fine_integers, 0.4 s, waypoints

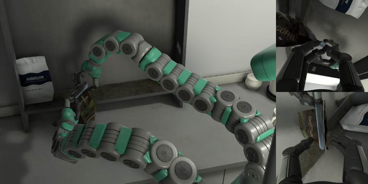R 902 -39 239, 39 21 -90, 86 26 43, 44, tips 0 -31 145, 12 30 147, -12 30 146. L 870 50 217, 68 -74 5, 22 27 94, 0, tips 0 10 145, 12 -12 147, -12 2 142. Camera -366 918 1312, 57 -59 -58, -73 -69 -1
90156,-3854,23906,16999,23274,6030,4402,0,-3133,14502,1151,3005,14672,-1152,2954,14647,87010,5032,21675,13034,7908,3161,0,0,1003,14519,1151,-1224,14696,-1151,189,14197

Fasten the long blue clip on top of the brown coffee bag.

90100,-1468,24234,16823,24420,8502,4392,0,-3111,14500,1152,3001,14706,-1151,2959,14647,86988,5080,21957,12885,9680,1558,0,0,-338,13866,1152,685,13806,-1152,408,14076
